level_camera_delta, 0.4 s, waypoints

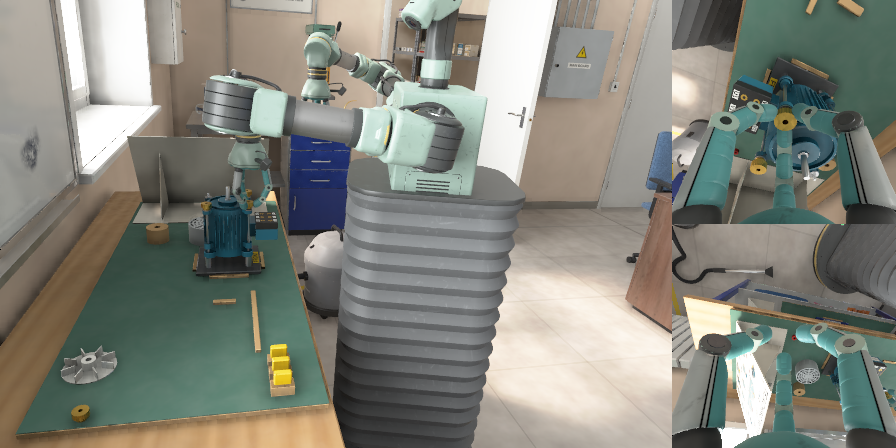R -52 261 1524, 0 100 -1, -12 -1 -99, 31, tips 0 -23 147, 20 12 146, -20 12 147. L -190 378 1097, 0 100 0, -42 0 -91, 19, tips 0 18 146, 14 -8 145, -15 -8 146. Base. Camera 576, 2 36 93, 100 -6 0

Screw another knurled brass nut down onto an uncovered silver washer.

R500500501500500500501t500500500i499500500m500500500 L500499501501622501485t500489495i490507494m511506494 B500500500
